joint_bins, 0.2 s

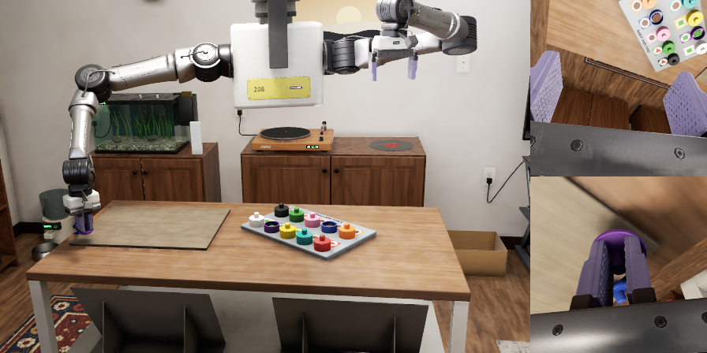R joints 41 84 -85 86 -93 46 -33, 325 -625 65, 0 0 -100, 59 -81 0, 15. L joints 107 57 -84 113 107 -105 59, 448 280 502, 0 0 -100, 0 -100 0, 94. Torso joints 717. Base. Camera 1953 -140 705, -95 4 -30, 6 100 -3

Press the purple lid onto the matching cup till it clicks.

133 139 134 160 113 141 154 22 128 128 128 128 128 128 128 255 128 128 128 128
